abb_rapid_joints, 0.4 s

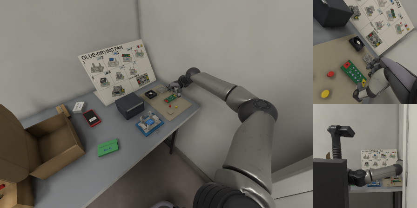R joints 114 68 59 74 -72 -48 -13, 577 -389 45, 0 0 -100, 98 22 0, 29, tips 13 11 91, 13 68 92, 5 37 62, -8 34 55. Torso joints 636. Base. Head -27 44. Camera 124 -40 513, 64 -33 -70, -46 -89 0
MoveAbsJ [113.7,68.0,59.3,74.2,-71.9,-47.9,-12.8], vmax, fine, tool0;
g_MoveTo 28.7;
Set_thumb [13.2,11.0,90.8];
Set_index [13.1,67.8,91.5];
Set_middle [4.8,36.9,62.3];
Set_ring [-8.4,33.8,55.5];
Set_torso [636.3];
Set_base [0.0,0.0,0.0];
Set_head [-27.3,44.1];

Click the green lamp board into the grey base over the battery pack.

MoveAbsJ [110.7,66.4,59.0,73.1,-70.2,-44.9,-14.3], vmax, fine, tool0;
g_MoveTo 28.4;
Set_thumb [13.1,11.0,90.8];
Set_index [13.1,67.6,91.2];
Set_middle [4.8,37.0,62.5];
Set_ring [-8.4,34.0,55.7];
Set_base [0.1,-0.1,0.0];
